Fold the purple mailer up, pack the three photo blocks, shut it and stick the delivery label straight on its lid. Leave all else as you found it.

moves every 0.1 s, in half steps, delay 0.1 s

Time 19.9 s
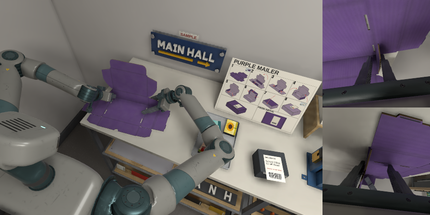C552 R475726426423562514481498402069e559690338 L427723445520576562404501529024e336643420

L517492474497500503526
L536484452492500503540e556478511
L559482439490500504540e582476515
L571488446490500504516e595480514
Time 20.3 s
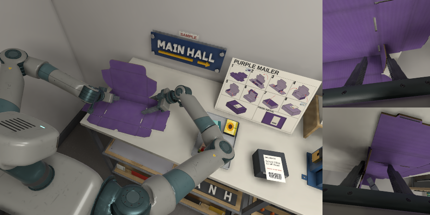C552 R475726426423562513481498402069e559690338 L431721440519578559404500529064e340641421

L571496472490500504500
L565500500488500504500
L546500520486500503500
L528500526483500504500
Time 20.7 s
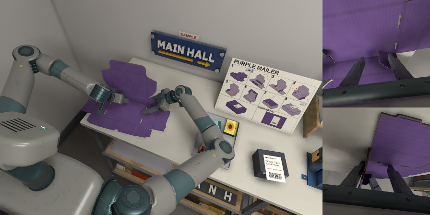C552 R475726425423562513481498402069e559690338 L443721436516583554404499529070e355638423

L512500520483500504500
L504500510486500503500
hold
hold
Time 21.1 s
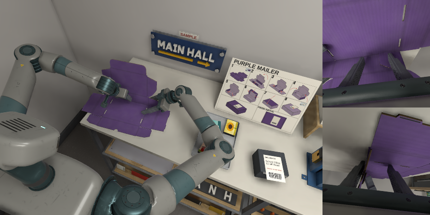C552 R475726426423562513481498402069e559690338 L446721439513588545404500528070e357637423

hold
L486494464499518508500
L476490426498534516530e493472495
L475488402496548522500e498464493
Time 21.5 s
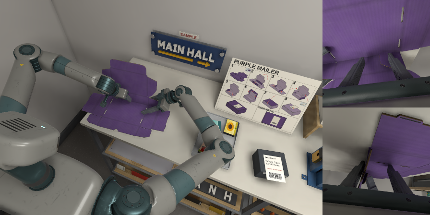C552 R475726426423562514481498402068e559690338 L445721436513589544406497534075e357637423

L484490405492556525500e509464493
L498496418488564525500e513472494
L510498426486568525500
L517500431484572524500
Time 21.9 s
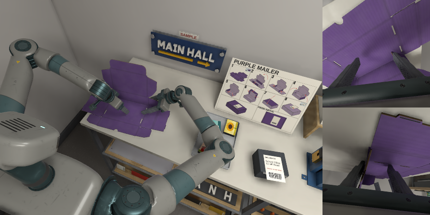C552 R475726425423562514481498402068e559690338 L443719419514593535425487565100e357630422

L518498432483572526500
L520500435483572526500
L521500435484572524500
L523502438484572524500
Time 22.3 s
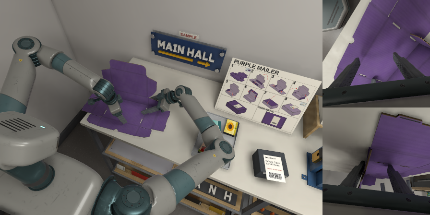C552 R475726425423562514481498402068e559690338 L446719407511597520464485592100e363627421

L525504443486570525500e564496497
L533512451488562519500e565504498
L540520460491554512500
L547528469493546506500
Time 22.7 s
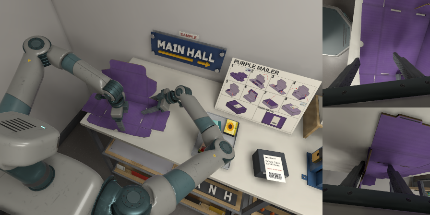C552 R475726425423562514481498402069e559690338 L452720397503600509507491599100e373626421

L547530478494538504500
L535522488497524503500
hold
hold
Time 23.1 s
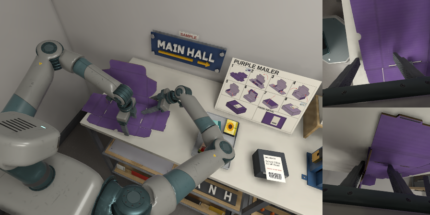C552 R475726425423562514481498402068e559690338 L460725393501600505528495596100e384631421

hold
L498500499501500498500
L498500499
L497504501
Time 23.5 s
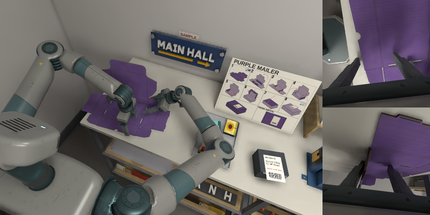C552 R475726425423562514481498402068e559690338 L460725393502600505529495596100e384631421

L495512502
L495516502
L496518500
L497512501
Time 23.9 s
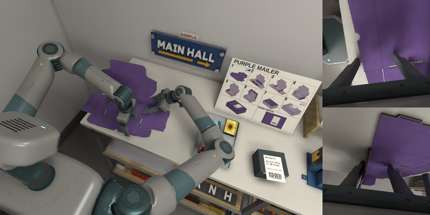C552 R475726425423562514481498402068e559690338 L459727394502600505529495596100e384633421

L500506506
L502504512
L503502519
L503500520
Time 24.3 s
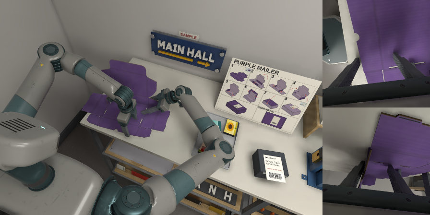C552 R475726425423562514481498402069e559690338 L459728394501600504529496596101e384634421

L501496513505500498500
L500486511512500496500
L500474511524500493500
L502462512534500490500
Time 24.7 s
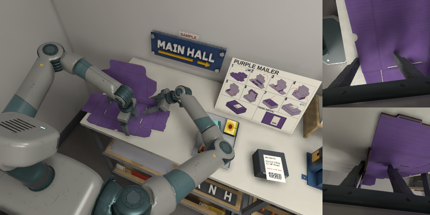C552 R475726425423562514481498402069e559690338 L460727395502600507529493595102e384634421

L501452513544500487500e523436479
L502444516549500485488e532430474
L504440517551500486500
L506444524549500485476
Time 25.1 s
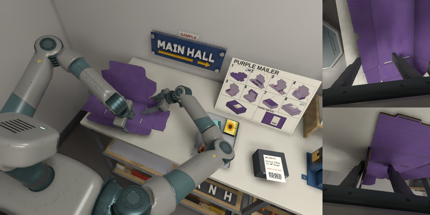C552 R475726425423562514480498402069e559690338 L459719395510595531528468591093e387624418

L507454526544500487500
L511470537539498488478
L512482541532498489500
L514496546524500493490
